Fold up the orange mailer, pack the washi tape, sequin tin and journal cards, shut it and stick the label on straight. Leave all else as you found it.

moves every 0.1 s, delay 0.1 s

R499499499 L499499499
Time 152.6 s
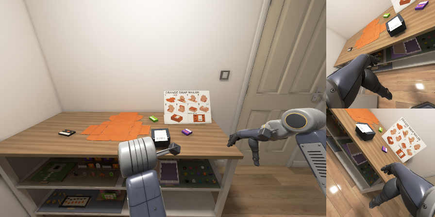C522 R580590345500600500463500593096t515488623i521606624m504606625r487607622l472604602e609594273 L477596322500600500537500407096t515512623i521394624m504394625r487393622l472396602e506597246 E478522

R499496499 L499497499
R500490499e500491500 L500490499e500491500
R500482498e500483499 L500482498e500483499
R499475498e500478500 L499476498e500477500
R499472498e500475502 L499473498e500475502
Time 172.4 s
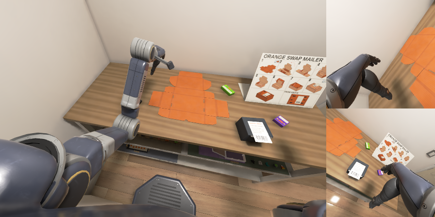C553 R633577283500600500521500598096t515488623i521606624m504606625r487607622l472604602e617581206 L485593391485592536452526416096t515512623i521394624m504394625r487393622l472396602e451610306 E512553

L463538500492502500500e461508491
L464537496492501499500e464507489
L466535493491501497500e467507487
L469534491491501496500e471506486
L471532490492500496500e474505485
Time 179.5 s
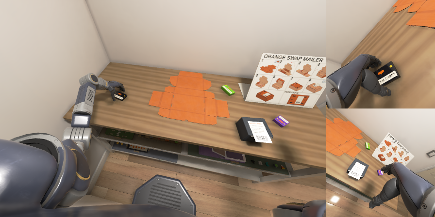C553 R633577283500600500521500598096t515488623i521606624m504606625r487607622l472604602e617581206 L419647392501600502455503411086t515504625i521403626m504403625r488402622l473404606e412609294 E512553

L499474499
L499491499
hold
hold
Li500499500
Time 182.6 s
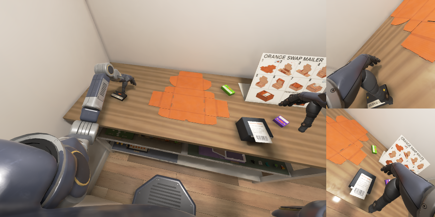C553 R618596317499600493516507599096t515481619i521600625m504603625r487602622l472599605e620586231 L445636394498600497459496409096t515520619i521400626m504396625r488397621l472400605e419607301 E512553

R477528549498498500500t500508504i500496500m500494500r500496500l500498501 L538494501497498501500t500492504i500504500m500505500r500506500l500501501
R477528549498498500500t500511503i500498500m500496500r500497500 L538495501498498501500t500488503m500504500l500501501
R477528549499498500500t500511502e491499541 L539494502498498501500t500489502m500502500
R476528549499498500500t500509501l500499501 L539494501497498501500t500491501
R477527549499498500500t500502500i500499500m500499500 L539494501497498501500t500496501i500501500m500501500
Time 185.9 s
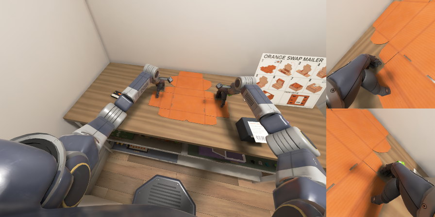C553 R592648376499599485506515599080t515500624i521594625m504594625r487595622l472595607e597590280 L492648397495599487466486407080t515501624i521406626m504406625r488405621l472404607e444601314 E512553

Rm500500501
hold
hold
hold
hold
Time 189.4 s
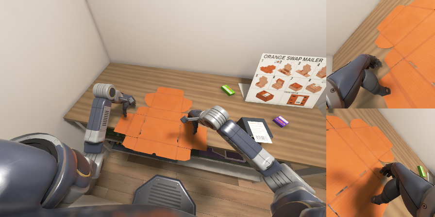C553 R532641329498600494486505599080t515500624i522594626m504594626r487595622l472595607e596611258 L447640359495599484467484407080t515501625i521406626m504406626r488405621l472404607e422623279 E512553

R452501512513477506500e494500509 L507497556
R453501510513476506500 L507497552
R453502509513476506500 L505498532
R454502509514477506500
R454502508514477506500e494493517 L499500500
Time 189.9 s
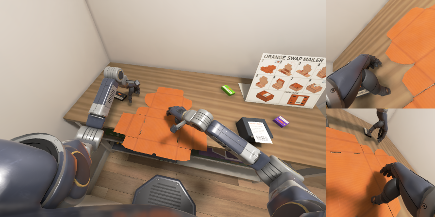C553 R506642336486598514445480581080t515500624i521594625m504594625r487595622l472595607e592611263 L450639379495599484467483407080t515501625i521406626m504406625r488405621l472404607e421613295 E512553

R458501507513478506500
R475501504508486504500 L500500499
hold
hold
hold
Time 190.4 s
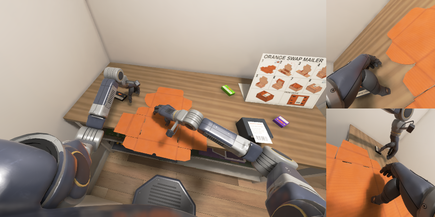C553 R494643338477595522431468565080t515500624i521594625m504594625r487595622l472595607e591608269 L450640379495599485467484407080t515501625i521406626m504406625r488405621l472404607e421613295 E512553

R500500499
hold
B496500500
R500499499 B484500500
B468500500
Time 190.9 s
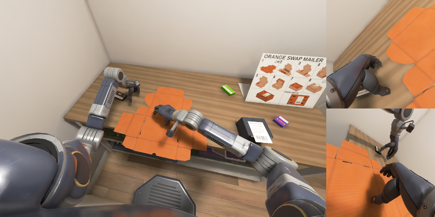C553 R494643337477595521431468565080t515500624i521594625m504594625r487595622l472595607e590608267 L450640378495599484467484407080t515501625i521406626m504406625r488405621l472404607e421613293 E512553

B455500500
B449500500
B450500500
B458500501
B472499501
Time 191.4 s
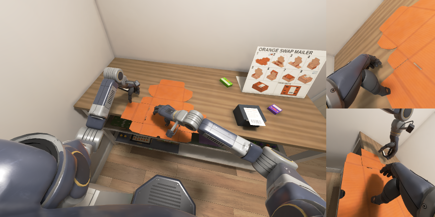C553 R494642339477595522431468565080t515500624i521594625m504594625r487595622l472595607e591608271 L450639380495599486467485407080t515501625i521406626m504406625r488405621l472404607e422614297 E512553

B489499500
hold
hold
hold
hold
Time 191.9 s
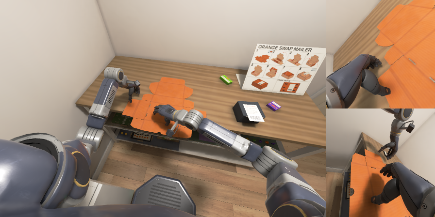C553 R494643338477595522431468565080t515500624i521594625m504594625r487595622l472595607e590608269 L450640379495599485467484407080t515501625i521406626m504406625r488405621l472404607e421613294 E512553

hold
hold
hold
hold
hold
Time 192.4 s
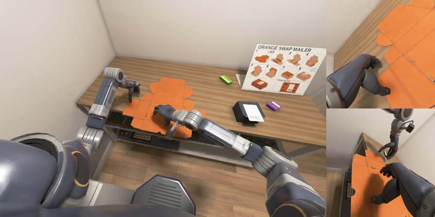C553 R494643338477595522431468565080t515500624i521594625m504594625r487595622l472595607e591608269 L450640379495599485467484407080t515501625i521406626m504406625r488405621l472404607e421613295 E512553

R500504498 L498499501495500490500
R500509498500501500500 L495500503489501480500
R500512499 L494501505487501476500
R499512499501501500500 L495502505488501476500
R500513499501501500500 L496502504488501476500
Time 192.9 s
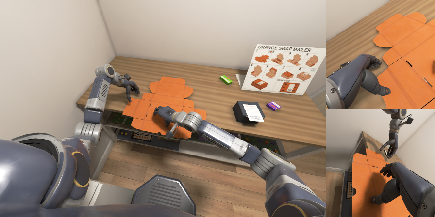C553 R494647338477595522432468566080t514499624i521594625m504594625r487595622l472595607e589610267 L449640381526591467460479411080t515501625i521406626m504406625r488405621l472404607e421608300 E512553

R500511499t501500500 L496502504488501477500
R500507499500501501500 L497502503489500479500
L497503503491500482500
L499502501492500485500
L507501498495500492500
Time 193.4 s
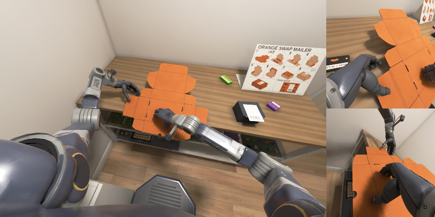C553 R494651338477595523433468567080t515499624i521594625m504594625r487595622l472595607e588612266 L449641382555567451451479416080t515501625i521406626m504406625r488405621l472404607e422596311 E512553

L515500495
L519500494500500500500
R501499499500502500500 L518499494
R502499502497512497500 L513499496
R504499506494522495500 L508499498
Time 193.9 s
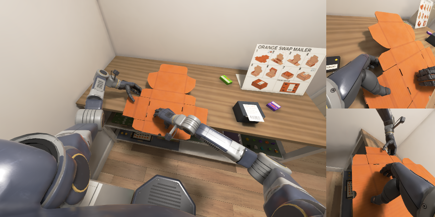C553 R494650339480595522438470572080t515499624i521594625m504594625r487595622l472595607e585615264 L457641381557565450450479416080t515501625i521406626m504406625r488405621l472404607e424601309 E512553

R506499507492523495500 L505499498i500500499
R506499507490519495500e481500516 L504499498
R507501507489517495500e485492524 L505500498
R507502507488516494500t500501501 L506500499
R508504507488516494500 L506499499
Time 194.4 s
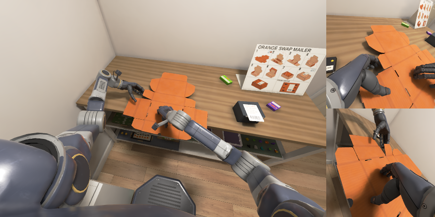C553 R497649342495599509465490593082t516498624i521594625m505595625r487595622l472595607e574616272 L459641381557565450450479416080t515501625i521405625m504406625r488405621l472404607e426602309 E512553

R508505505489515495500 L506498499501500501500
R506505502492510497500t499503500m498500501 L512493498504503505500i501501500
R504505500i500498501m498498501 L519488496508506509500
Rt500508501i500495501m499497501 L525489494511507512500i501501501e502509493
Rt500499500i500501500m499500501 L526493493511507513500
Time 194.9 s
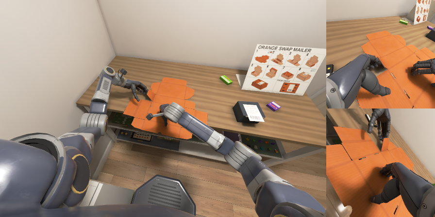C553 R499649344500600500479500598077t515502625i521593626m505594625r487595622l472595607e570614277 L467638380545577454447482417080t515501625i521406625m504406625r488405621l472404607e427606306 E512553

Ri500501499 L526497493512508513500
Rt500496499m498501501 L525501494513510513500
L524507495514510514500i500499500
L522512495514510514500
L518516495515510513500
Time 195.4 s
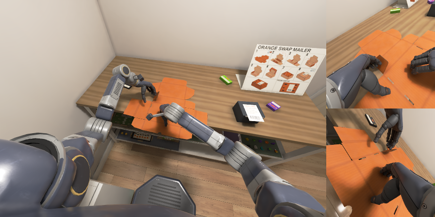C553 R499649344500600500479500598081t515499624i521594625m505594624r487595622l472595607e570614277 L478641377516594471437487423080t515501625i521407626m504406625r488405621l472404607e430610303 E512553

Rm498501502 L514517496514509512500
Rt500501500 L508511498509505507500i500498499
L503504499
hold
hold
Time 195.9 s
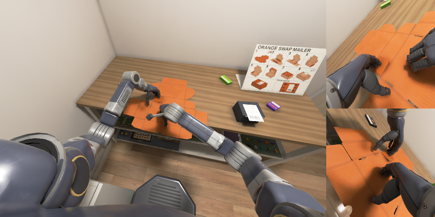C553 R498649344500600500479500598080t515500624i521594625m504594625r487595622l472595607e570614277 L481646377504599483432490427080t515501625i521405625m504406625r488405621l472404607e431614300 E512553

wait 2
Rm498501501 L501500500
L501501500
L501501499500500501500
R503506499m497502501 L501500499
Li500501501
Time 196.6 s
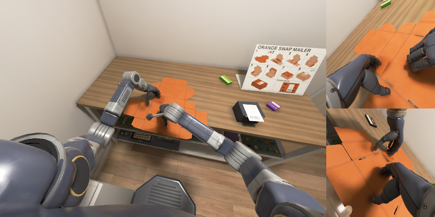C553 R498649344500600500478499598080t515500624i521594625m504594625r487595622l472595607e570614277 L481646377503599483432490427080t515501625i521405625m504406625r488405621l472404607e431614300 E512553

Rm497502502 Lm500500501
R503505500498500499500t500498500i500502500m498504501r500502500l500503499 L501497499t500497500i500505500m500504501r500504500l500501500
R506496503498495499500 L502479499500501500500t500490500i500511500m500505500r500506500l500508503
R508486508498488499500t500498500m498505501 L502458499500502500500r500506500l500508502
R509485512499480500500m500502500 L495456493504505498500t500496500i500505500m500505500r500506500
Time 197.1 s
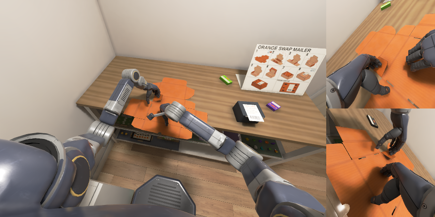C553 R500647345501600499470501595084t515498624i521596625m502598626r487597622l472597606e572612278 L481637377503599483431490428066t515493625i521415626m504410625r488410621l472411609e431611302 E512553

R509493511499473500500m502499499 L484467484508509495500t500498500m500505500r500505500
R509499510500471500500 L472482475512513492500m500501500
R509500511500471501500 L464492470514516490500t500489500i500506500m500501500
R510501512500470501500 L460498468516517489500t501480498i500511499m500504499
R510502512501471501500 L460501468516517489500t500498500i500501500m500502500
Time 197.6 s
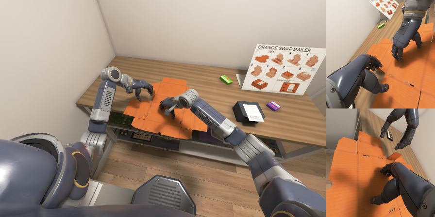C553 R505645352501600499426502567084t515497624i521596625m504597625r487597622l472598606e579605282 L467628365516599504416516447049t515482624i521421625m504415625r488415621l472413609e424620287 E512553

R508506509501476501500e500488511 L467512463512517486500t500508500i500494500m500501500
R506510506501483500500 L474524458508517484500
R504513503500491500500 L478531456506517482500
R501513500500496500500 L480533457505517483500
R501512498 L489540472503512488500t500501500e505505484
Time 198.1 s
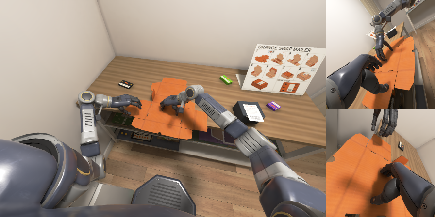C553 R507649356500600501410499544084t515497624i521596625m504595624r487597622l472598606e578602285 L453639344547588511415548480059t515490624i521416625m504416625r488415621l472413609e428629268 E512553

L500547489501505495500e504503491
L514535497
L524514497
Rm500503502 L529502495
L528498495
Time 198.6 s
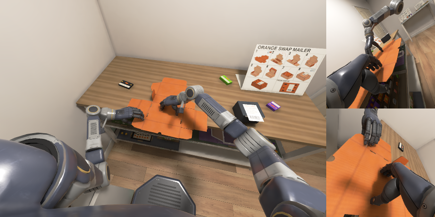C553 R507649357500600501410499544085t515496624i521596625m504595624r487597622l472598606e578602285 L461653341551585510416552484061t514492624i521416625m504416625r488415621l472413609e433631263 E512553

Rt500502500m499503502 L516489498499500503500
Rt501503501m499504503 L505479500498500506500
Rm499505502 L503474501499500508500t501496500
L506473500499500508500
L513475498498500508500
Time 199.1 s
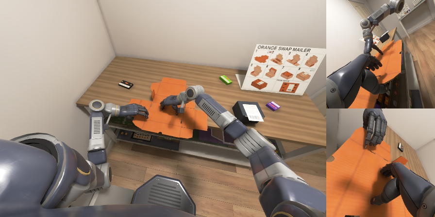C553 R507649357499600502410498544084t514497624i521596625m504595625r487597622l472598606e578602285 L465643340542590508411543483060t515491624i521416625m504416625r488415621l472413609e433630265 E512553

Rt502503501m499505502 L520479496498499508500
Rm499506502 L525486495498498508500
L526492495498497508500
Rt502503500 L526499495499497507500
Rm499507501 L525504496499498506500
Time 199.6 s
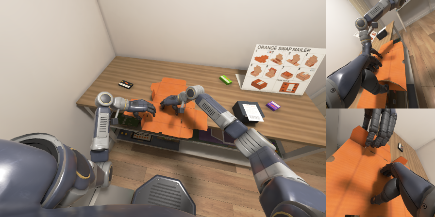C553 R507649357499600502410498544084t514497625i521596625m504595626r487597622l472598606e578602285 L477637338527596506406528478060t515491624i521416625m504416625r488415621l472413609e434631266 E512553

L523509496498498507500t501498501
Rt503503500m499507500 L521514496498497507500
L518519497499497506500
Rm499507500 L514520498499498506500t501498500
L508514499499499504500
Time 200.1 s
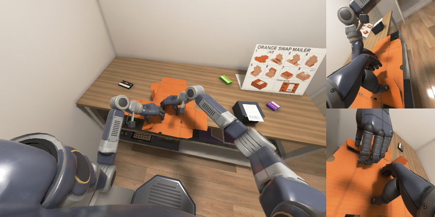C553 R507649357499600502410499544084t514497624i521596625m504596625r487597622l472598606e577602285 L488645336515599504405515474059t515490625i521416625m504416625r488415621l472413609e437631264 E512553

R500511497498501498500m499507501
hold
Rt503502501
R499511497 Lt501500499
Rt504502501
hold
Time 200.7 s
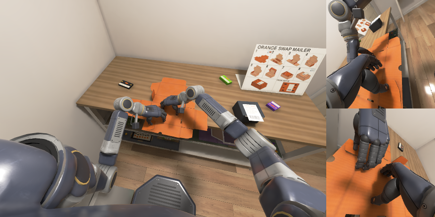C553 R507649357499600501410499544084t514497624i521596625m504596625r487597622l472598606e578602285 L488646336513599504405514473059t515490624i521416625m504416625r488415621l472413609e437631264 E512553

L499500501t500501500
Rt504502501m498508501
hold
hold
hold
Rt505502501 L500475499500499500500t499501500e490496513
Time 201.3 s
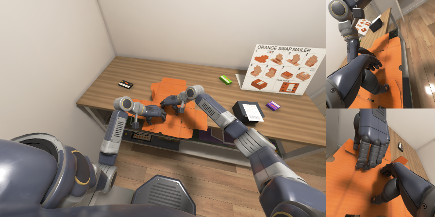C553 R507649357499600501410499544083t514498625i521596625m504596625r487597622l472598606e577602285 L488646336513599504405514473059t516490624i521416625m504416625r488415621l472413609e437631264 E512553

Rt505502500 L499452499500498499500
L484455504501499495500
Rt505501500 L468471509502501490500
L452485514503501486500
Rt505501500m498508500 L443494517504501484500
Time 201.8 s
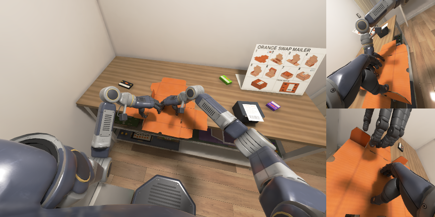C553 R507649357499600501410499544084t515498624i521596625m504596625r487597622l472598606e577602285 L476627339526596507407527473060t515491624i521416625m504416625r488415621l472413609e430629270 E512553

L439497518505502483500
Rm498509500 L439499519505502484500
L444510520504501485500
L450522522503500486500
Rm499508501 L456529522503500487500
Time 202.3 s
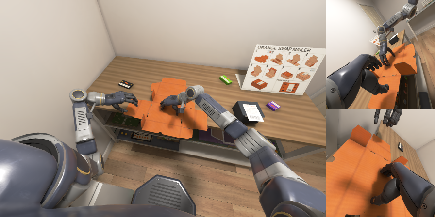C553 R507649357499600501410499544085t515497624i521596625m504597625r487597622l472598606e578602285 L447630350554583514420556479060t515491624i521416625m504416625r488415621l472413609e423625274 E512553

L460531521503500488500
Rt505502501 L473539516503500492500
Rt505502501 L489549508501500496500e491491511
L505540502500500499500
L514518499
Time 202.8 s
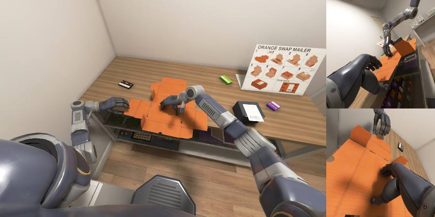C553 R508649357499600501410499544085t515497624i521596625m504596625r487597622l472598606e578602285 L436650357565574517429568481060t515491624i521416625m504416625r488415621l472413609e417620281 E512553

L520504497
L521499497
Rm499508501 L515485498
L507466499
L507456499
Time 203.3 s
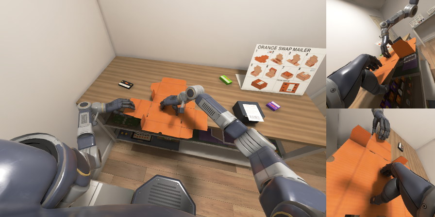C553 R507649357499600501410499544085t516497624i521596625m504597625r487597622l472598606e578602285 L444644356565574517428567481061t515492624i521416625m504416625r488415621l472413609e421624278 E512553

L513455497t500499500
L521457495499501502500t500498501
Rt504502500 L528460494498503505500e501500500
L535467493498504507500
Rt503502501m499507501 L540473491498505508500t501497500
